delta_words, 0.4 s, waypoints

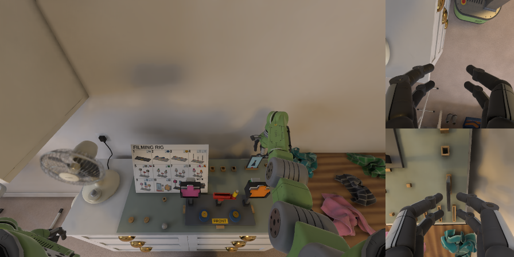R 394 701 518, -1 100 0, 0 0 100, 24, tips 18 -20 147, 18 20 147, -18 20 147, -18 -20 147. L -549 748 80, 0 100 0, 16 0 -99, 59, tips 18 38 146, 18 -37 147, -18 -37 147, -18 37 147. Base. Camera 887, 0 70 72, 100 0 0

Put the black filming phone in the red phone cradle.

R left 5 down 38 near 3 tipaway 0 close 7t500504500i500495500m500496500r500504500 L right 0 close 1t500500500i500500500m500500500r500500500 B500500500
